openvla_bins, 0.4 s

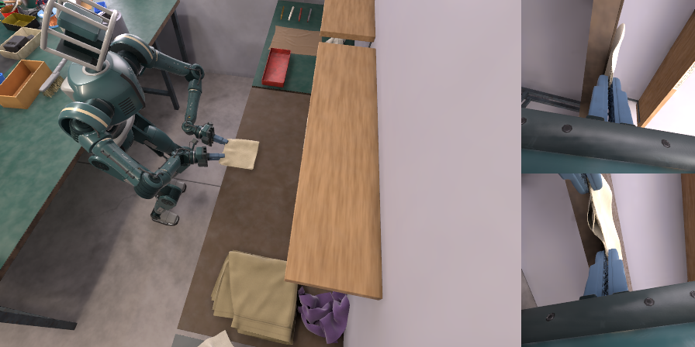R -186 -83 1393, 99 -3 12, 8 -51 -85, 3. L -176 -157 1440, 92 37 -14, 8 -52 -85, 4. Base. Camera 1929, 0 -53 -85

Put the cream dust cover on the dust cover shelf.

135 116 106 131 107 130 10 136 116 106 131 104 132 10 128 128 128
